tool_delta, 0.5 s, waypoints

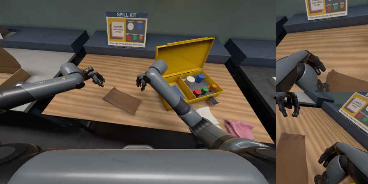R 20 514 401, -12 96 -25, -43 18 89, 31, tips 17 23 124, 26 71 125, 6 71 124, -13 40 67. L -258 510 432, 44 89 -11, 20 -21 -96, 31, tips 16 -23 123, 26 -71 125, 6 -71 124, -13 -40 67. Base. Head 0 55. Camera 660, 0 82 57, 100 0 0

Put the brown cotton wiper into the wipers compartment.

R569545554498495431520t500489500i501510500m500510500r500500501 L522570580540487446520t500511500i501490500m500490500r500500500 B500500500
